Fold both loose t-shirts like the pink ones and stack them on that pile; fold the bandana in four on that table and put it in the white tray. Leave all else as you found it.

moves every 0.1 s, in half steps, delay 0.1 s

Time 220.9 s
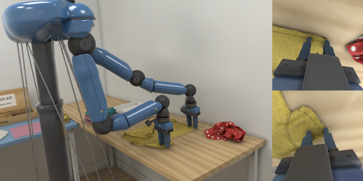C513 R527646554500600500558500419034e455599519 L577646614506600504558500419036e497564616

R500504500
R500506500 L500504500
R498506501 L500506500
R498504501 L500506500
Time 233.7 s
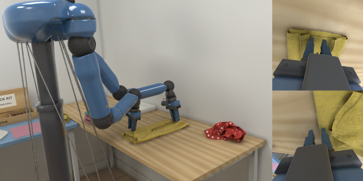C513 R483642615486596523556527422022e454597533 L556643643516598490558483420022e469588630

R505468501502500492500 L482464513504504502500
R507472500499500491505 L480470517505508501500
R511474498499498491500 L478474518505510501500
R511476496499498491500 L475474517506510503503
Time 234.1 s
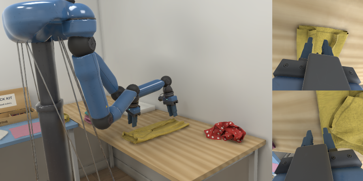C513 R485635615492597525558525422031e453597532 L552636647515599492554485417029e467589631

R514476492498498489500 L471474515506508503500
R514478489498498489500 L470476513506508503500
R516478488499498491500 L469478514506510503500
R520480486497498490504 L466478513505510501503
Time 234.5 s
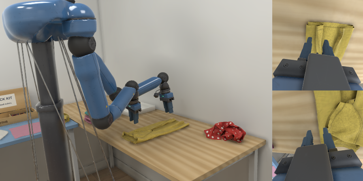C513 R488631614498597524560520423031e453597532 L546631650513599496550490414032e464590631

R520480483497498490500 L463480512505510501500
R522482482498498489505 L461482513506510503500
R523484480499498491500 L457484514506510503500
R523486477499498491500 L456486512506508503500
